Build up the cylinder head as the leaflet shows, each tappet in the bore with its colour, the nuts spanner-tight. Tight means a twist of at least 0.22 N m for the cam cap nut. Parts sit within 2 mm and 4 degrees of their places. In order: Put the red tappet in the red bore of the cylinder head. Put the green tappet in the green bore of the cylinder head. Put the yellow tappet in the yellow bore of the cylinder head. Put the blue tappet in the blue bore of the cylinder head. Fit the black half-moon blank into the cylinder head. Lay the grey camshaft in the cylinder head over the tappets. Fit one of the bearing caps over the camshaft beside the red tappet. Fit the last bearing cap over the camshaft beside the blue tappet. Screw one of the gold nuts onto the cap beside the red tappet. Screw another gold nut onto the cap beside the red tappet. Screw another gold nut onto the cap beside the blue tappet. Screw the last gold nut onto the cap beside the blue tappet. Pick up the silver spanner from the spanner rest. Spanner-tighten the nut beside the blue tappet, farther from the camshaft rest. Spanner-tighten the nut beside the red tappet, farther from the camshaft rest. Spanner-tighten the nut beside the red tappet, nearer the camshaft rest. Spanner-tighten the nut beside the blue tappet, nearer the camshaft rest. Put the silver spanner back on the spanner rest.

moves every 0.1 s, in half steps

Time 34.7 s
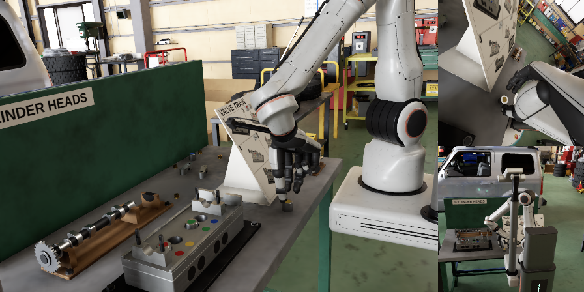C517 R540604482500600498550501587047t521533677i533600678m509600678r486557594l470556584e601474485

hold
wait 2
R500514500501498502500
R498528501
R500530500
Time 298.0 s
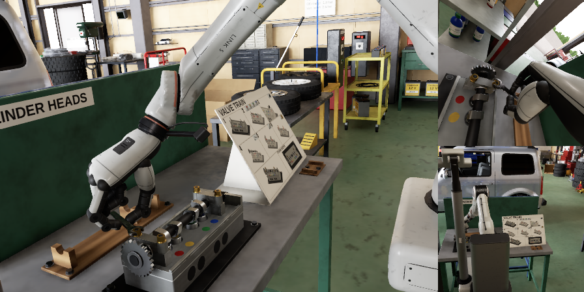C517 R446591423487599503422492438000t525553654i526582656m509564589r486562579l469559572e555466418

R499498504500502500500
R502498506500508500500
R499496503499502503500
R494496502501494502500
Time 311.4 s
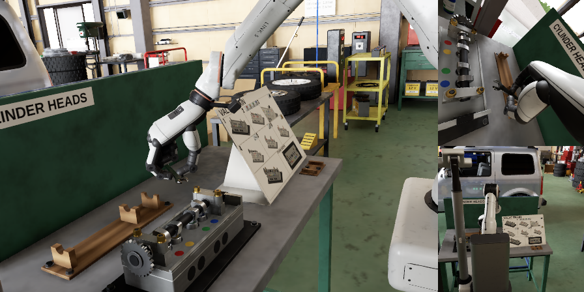C517 R467586473492599512407496464000t524552654i526581656m509564589r486562579l469559572e567463431

R474498475497446503500
R481502475496446501500
R487504475496446501500
R491504474496446501500
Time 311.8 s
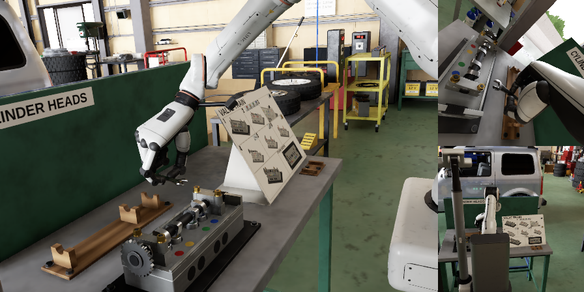C517 R462587467486599505433495426000t524552654i526581656m509564589r486562579l469559572e560470437

R493504473498446501500
R495506474498448501500
R498506475497452499500
R501508478497456499500
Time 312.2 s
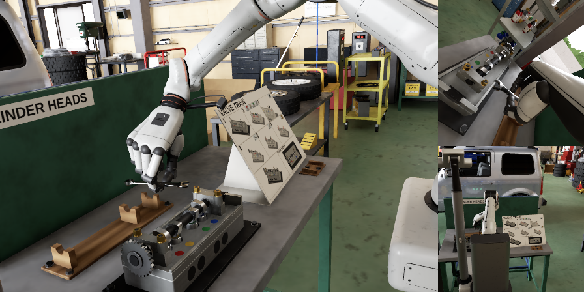C517 R461588461485599500465495406000t524552654i526581656m509564589r486562579l469559572e552479440

R500508483497464499500
R502506487497476499500
R502502493498488501500
hold
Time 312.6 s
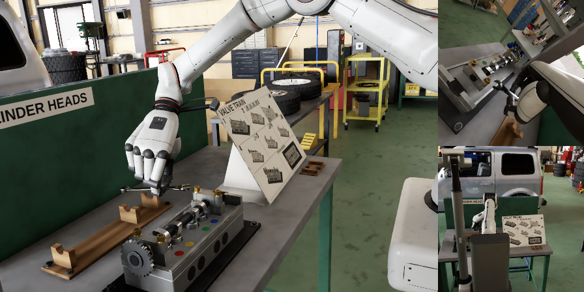C517 R461590459485599497480494402000t524552654i526581656m509564589r486562579l469559572e548484441

hold
R502498499499500498500
hold
hold
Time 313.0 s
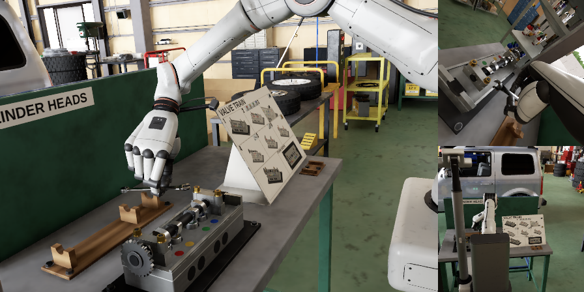C517 R461590459486599496480494402000t524552654i526581656m509564589r486562579l469559572e548485441

hold
R504500499501502502500
R506500498501504502500
R508500497503506501500
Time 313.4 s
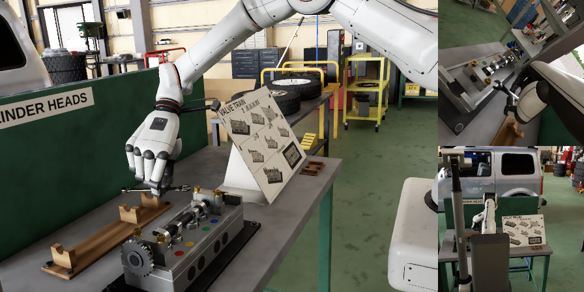C517 R461590459486599497478494403000t524552654i526581656m509564589r486562579l469559572e548484441

R508500497503506501500
R508498497
R510498499
R508498499
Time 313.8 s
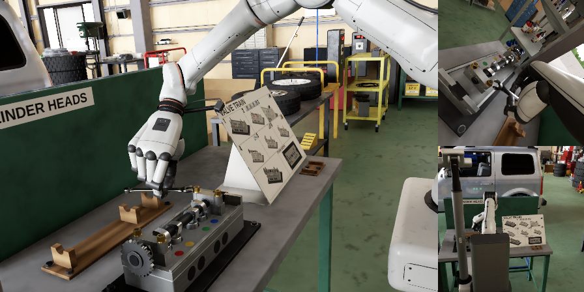C517 R462591459485599498476495403000t524552654i526581656m509564589r486562579l469559572e550481440

R508498499
hold
R505498502
R505498507500504500500
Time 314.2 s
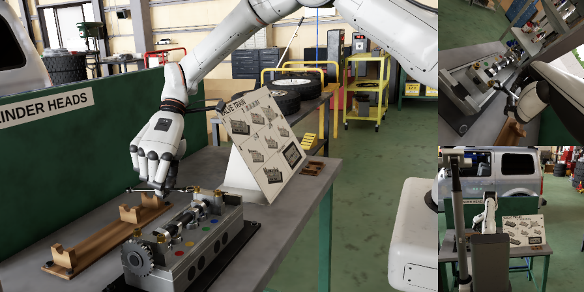C517 R463591459485599499476495403000t524552654i526581656m509564589r486562579l469559572e550481440

R505498509498510501500
R507496513498518501500
R509498518500526500500
R509498518502532499500t502511495i502489494
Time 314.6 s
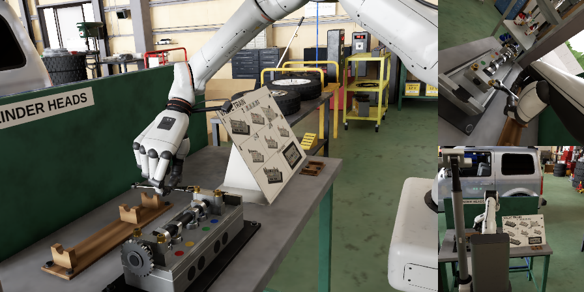C517 R464591462485599500461494408000t524552654i526581656m509564589r486562579l469559572e553479440

R510496518503532501500
R511496513501528502500
R510498509501522502500
R505498502
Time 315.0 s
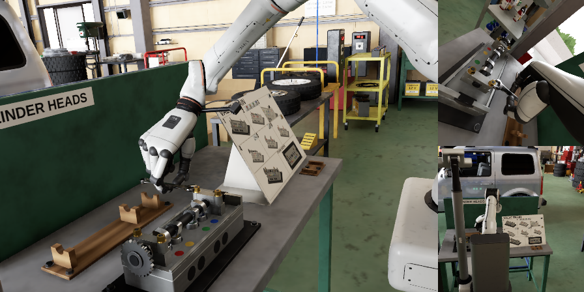C517 R466591465485599503444494418000t525552654i526581656m509564589r486562579l469559572e558474439

R502498495
R502498495500500500500
R506498498500502500500
R507496495500498500500
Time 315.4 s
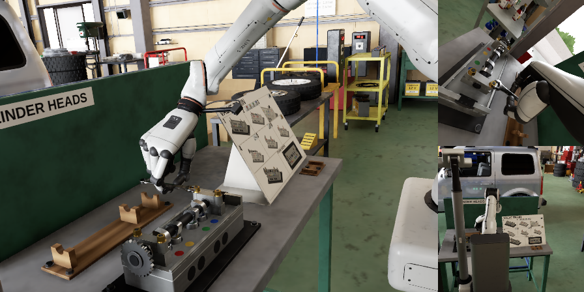C517 R466591465485599503443494418000t524552654i526581656m509564589r486562579l469559572e558473439

R506496494500492500500
R505498496
R508498499500502500500
R507498502
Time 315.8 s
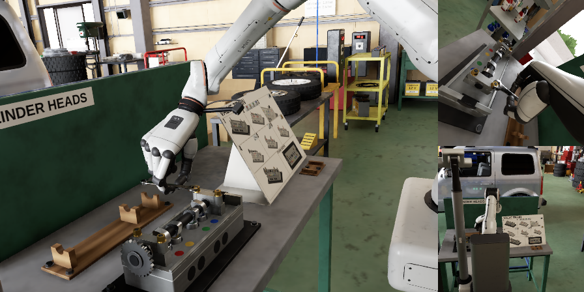C517 R467591464485599503445495417000t524552654i526581656m509564589r486562579l469559572e559472438

hold
hold
hold
hold
R506498498
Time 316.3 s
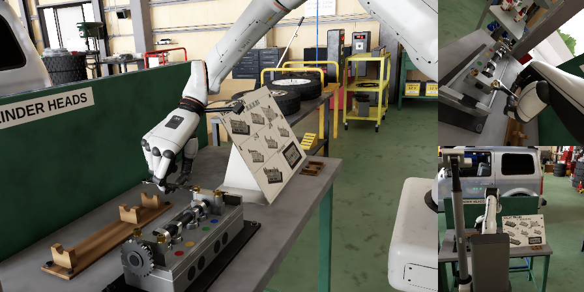C517 R468591464485599503445494417000t524552654i526581656m509564589r486562579l469559572e559472438

R508498499501502502500
R510498503501508502500
R508498506500516500500
R510498509500524500500
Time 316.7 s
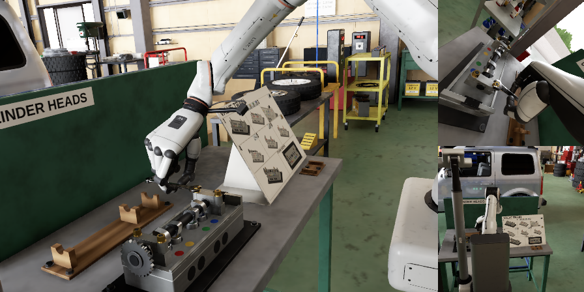C517 R469591465485599504440494420000t525552654i526581656m509564589r486562579l469559572e560471438

R510498511500528500500
R514498514500530500500
R514498514503530501500
R513496512503526501500
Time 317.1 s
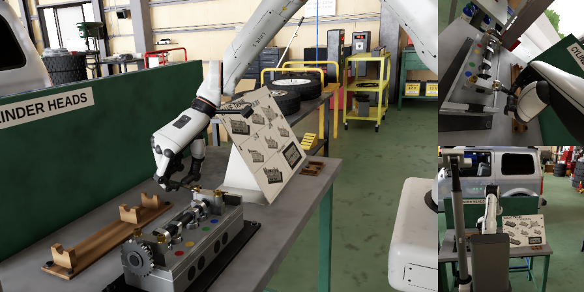C517 R471591467487599508422494438000t524552654i526582656m509564589r486562579l469559572e565466435

R512496511501520502500
R509498507500512500500
R506498506
R506498504
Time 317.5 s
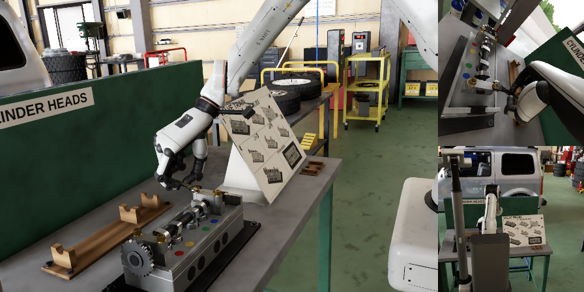C517 R472591468488599508417494444000t524553654i526582657m509564589r486562579l469559572e566465434

hold
hold
R499498498501484502500
R495496493501470502500
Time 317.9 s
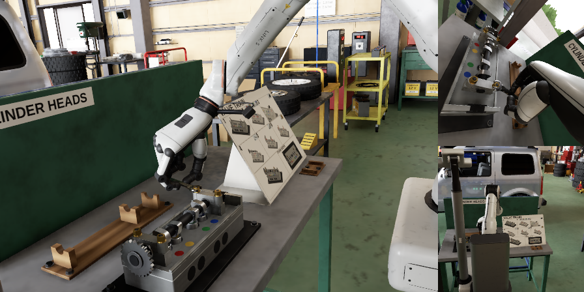C517 R471591468486599508422494437000t524553654i526582656m509564589r486562579l469559572e566465434

R496498495500478500500
R499498496500492500500
R499498496500496500500
R497496499500496500500
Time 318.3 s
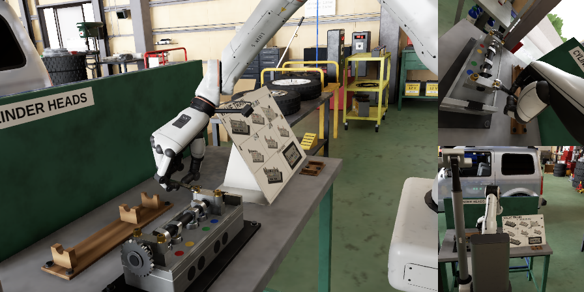C517 R470591467486599507427495432000t525552654i526582656m509564589r486562579l469559572e564467436

R499498503500502500500
R500498506500508500500
R499498503500502500500
R494498500500492500500
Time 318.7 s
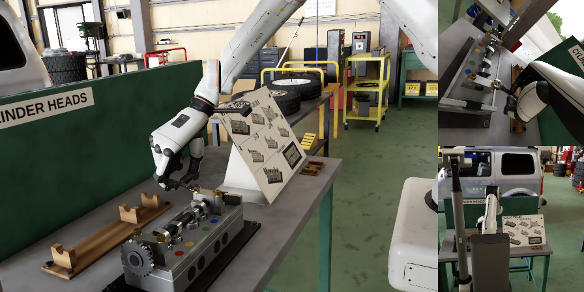C517 R470591468486599507427495432000t525552654i526582656m509564589r486562579l469559572e564467436

R494498500500498500500
R498498505500506500500
R496496506
R491496505
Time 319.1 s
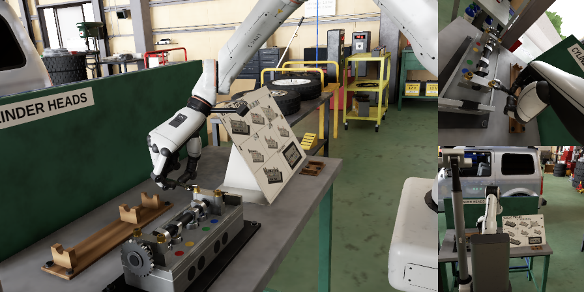C517 R468590469487599507426495433000t525552654i526582656m509564589r486562579l469559572e563468436

R489498504501498502500
R491498505
R495496504
hold
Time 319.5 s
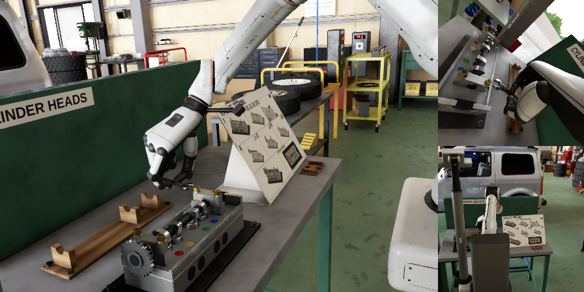C517 R466590470486599507426495433000t525552654i526582656m509564589r486562579l469559572e562469437

R502498499
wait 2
R506482498499504498500
R511466496499510498500
R525452491501522496500
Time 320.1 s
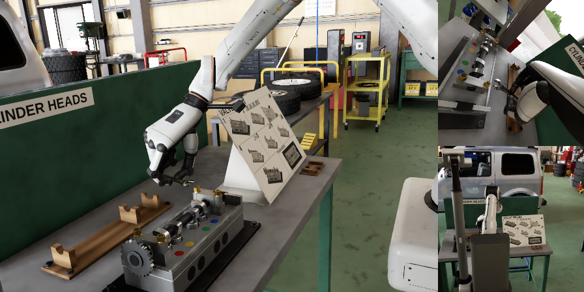C517 R467587470487599508424495435000t525552654i526582656m509564589r486562579l469559572e564467436

R538448489501536491500
R548444492502542489500
R553444494500544489500
R554446498499542490500
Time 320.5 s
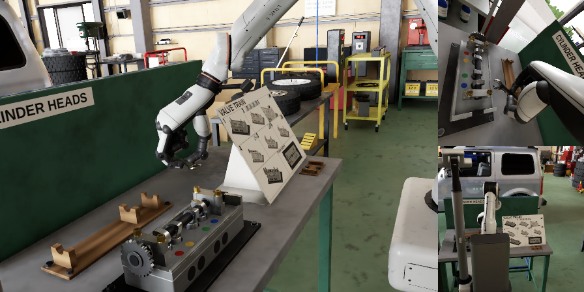C517 R477576468497599510408501461000t525552654i526582656m509564589r486562579l469559572e576456425

R555450500499540490500
R556456503499540490500
R560458507499540490500
R562460512499540490500
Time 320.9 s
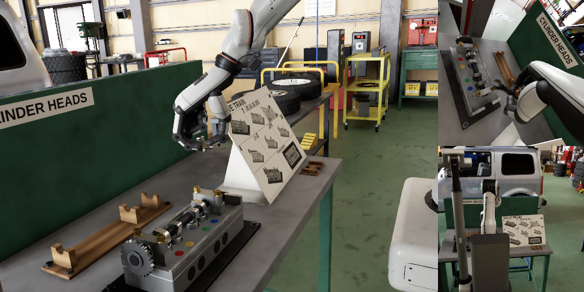C517 R490566468506600508401506491000t525552654i526582656m509564589r486562579l469559572e589449415

R563460516499540490500
R567464521497540491500
R573464525497544491500
R578468534497548491500
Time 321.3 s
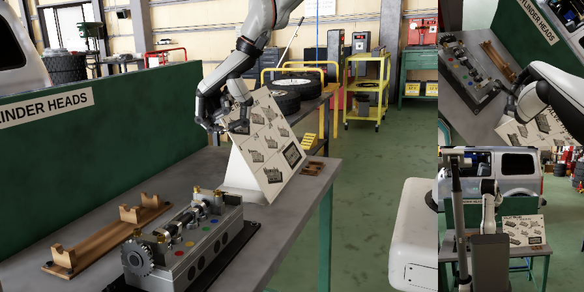C517 R504558472512599501403512523000t525552654i526582656m509564589r486562579l469559572e599446407

R582470539497550491500
R584476545497552492500
R588482552498556494500
R586488557498556494500
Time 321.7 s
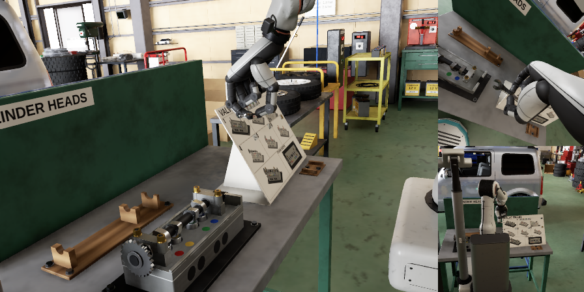C517 R520553480514599493417515554000t525552654i526582656m509564589r486562579l469559572e607446400

R579496557500556494500
R574502561500556494500
R571506562501556496500
R566510560503554497500
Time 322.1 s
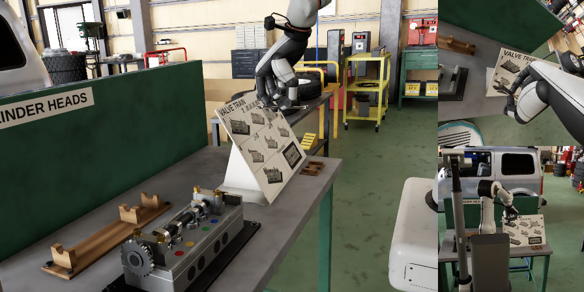C517 R539553494510598485452518586000t525552654i526582656m509564589r486562579l469559572e608446399

R561514559503554497500
R556518557503554497500t502509496
R552520556505554496500
R546522554504552494500
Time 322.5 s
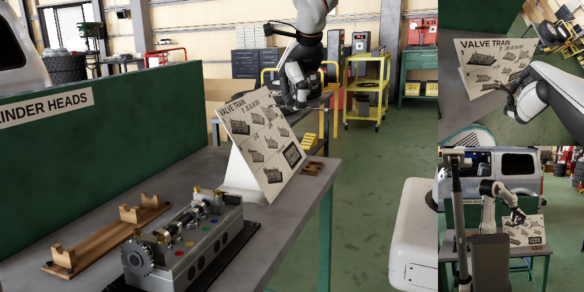C517 R551557506503598483491517598000t525552654i526581656m509564589r486562579l469559572e605446404

R545524554504552494500
R543526555505554496500
R542530553505558496500
R538532552505556496500
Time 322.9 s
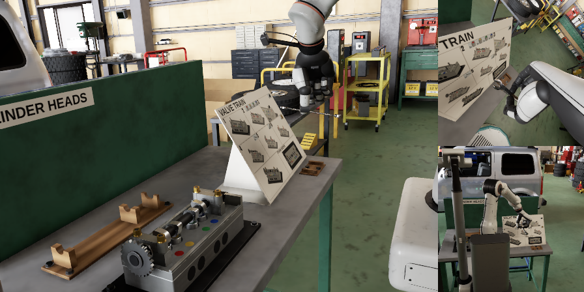C517 R560563517497599484532516593000t525552654i526581656m509564589r486562579l469559572e600447414

R535532551505556496500
R534534549504556494500
R532536548504556494500
R527538548504556494500
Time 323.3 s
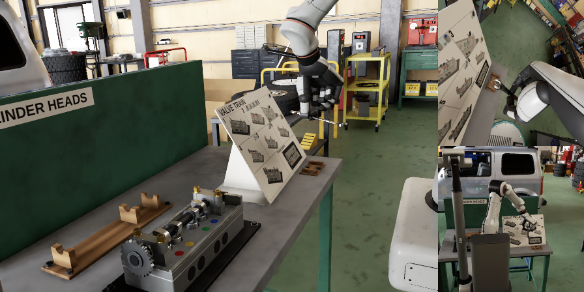C517 R566570529493599489568513572000t525552654i526581656m509564589r486562579l469559572e593452428

R527538546504558494500
R524540544504558492500
R522540543504556492500
R521544541504556494500
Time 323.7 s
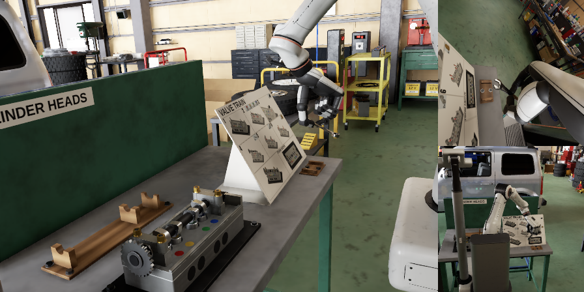C517 R571579539493600495593508537000t525552654i526581656m509564589r486562579l469559572e586461444

R520544539502556495500
R518546538502556495500
R513548538502556495500
R513550536501554496500
